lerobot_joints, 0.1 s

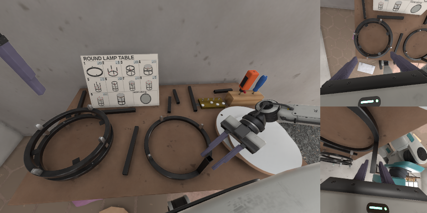R joints 64 91 -97 114 -37 65 -111, 243 -233 727, -22 84 -50, -97 -25 1, 40. L joints 120 47 -95 88 111 -108 44, 465 271 974, 0 0 -100, 0 -100 0, 128. Torso joints 197. Base. Head -17 47. Camera 146 -23 1166, 65 -20 -73, -29 -96 0
{"right_j1.pos": 63.8, "right_j2.pos": 90.8, "right_j3.pos": -97.0, "right_j4.pos": 114.5, "right_j5.pos": -36.7, "right_j6.pos": 65.1, "right_j7.pos": -111.4, "right_grip.pos": 31, "left_j1.pos": 120.5, "left_j2.pos": 46.6, "left_j3.pos": -95.1, "left_j4.pos": 87.9, "left_j5.pos": 110.7, "left_j6.pos": -107.6, "left_j7.pos": 43.6, "left_grip.pos": 100, "t1.pos": 197.5, "forward.pos": 0.0, "left.pos": 0.0, "turn_left.pos": 0.0, "pan.pos": -16.7, "tilt.pos": 46.9}

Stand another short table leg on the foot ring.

{"right_j1.pos": 64.8, "right_j2.pos": 92.4, "right_j3.pos": -95.4, "right_j4.pos": 112.8, "right_j5.pos": -36.0, "right_j6.pos": 69.0, "right_j7.pos": -111.6, "right_grip.pos": 29, "left_j1.pos": 120.4, "left_j2.pos": 46.7, "left_j3.pos": -95.2, "left_j4.pos": 88.0, "left_j5.pos": 110.7, "left_j6.pos": -107.5, "left_j7.pos": 43.6, "left_grip.pos": 100, "t1.pos": 197.5, "forward.pos": 0.1, "left.pos": 0.1, "turn_left.pos": 0.0, "pan.pos": -16.7, "tilt.pos": 46.9}
